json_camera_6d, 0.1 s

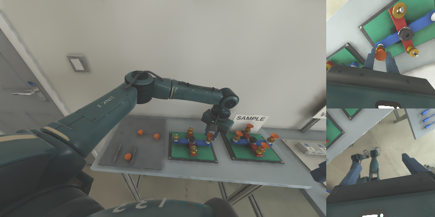R 380 154 206, 0 80 61, 91 25 -33, 110. L 224 128 514, 1 78 62, -66 -46 59, 27. Base. Camera 505, 0 -80 -61
{"right": {"position": [0.380, 0.154, 0.206], "rotation": [0.420, -0.550, 0.721, 0.907, 0.255, -0.334], "gripper": 0.110}, "left": {"position": [0.224, 0.128, 0.514], "rotation": [-0.750, 0.417, -0.513, -0.661, -0.465, 0.589], "gripper": 0.027}, "base": [0.000, 0.000, 0.000]}

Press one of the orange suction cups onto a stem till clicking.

{"right": {"position": [0.380, 0.154, 0.206], "rotation": [0.420, -0.550, 0.722, 0.907, 0.255, -0.334], "gripper": 0.110}, "left": {"position": [0.224, 0.126, 0.513], "rotation": [-0.751, 0.414, -0.515, -0.661, -0.464, 0.590], "gripper": 0.018}, "base": [0.000, 0.000, 0.000]}
